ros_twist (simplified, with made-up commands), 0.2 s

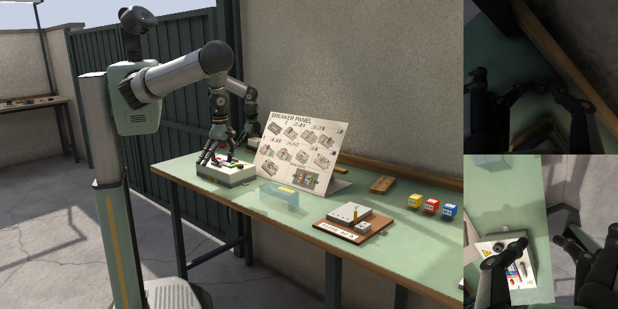R 357 -179 153, 0 -1 -100, -88 -48 1, 41, tips 0 -31 145, 23 102 129, 0 28 147, -23 99 133. L 609 484 23, 9 37 -93, 97 -23 0, 22, tips 0 21 145, 23 -89 139, 0 -18 147, -23 -88 141. Base. Camera 215 -1577 603, 12 95 -29, 99 -14 -6

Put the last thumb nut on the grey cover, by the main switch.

right_twist: {linear: {x: 0.000, y: 0.000, z: 0.000}, angular: {x: 0.00, y: 0.00, z: 0.00}}
right_gripper: {position: 0.041}
right_thumb: {thumb_x: 0.000, thumb_y: 0.000, thumb_z: 0.000}
right_index: {index_x: 0.000, index_y: 0.000, index_z: 0.000}
right_middle: {middle_x: 0.000, middle_y: 0.000, middle_z: 0.000}
right_ring: {ring_x: 0.000, ring_y: 0.000, ring_z: 0.000}
left_twist: {linear: {x: 0.000, y: 0.000, z: 0.000}, angular: {x: 0.00, y: 0.00, z: 0.00}}
left_gripper: {position: 0.007}
left_thumb: {thumb_x: 0.000, thumb_y: 0.000, thumb_z: 0.000}
left_index: {index_x: 0.000, index_y: 0.025, index_z: 0.017}
left_middle: {middle_x: 0.000, middle_y: 0.000, middle_z: 0.000}
left_ring: {ring_x: 0.000, ring_y: 0.000, ring_z: 0.000}
cmd_vel: {linear: {x: 0.000, y: 0.000}, angular: {z: 0.00}}
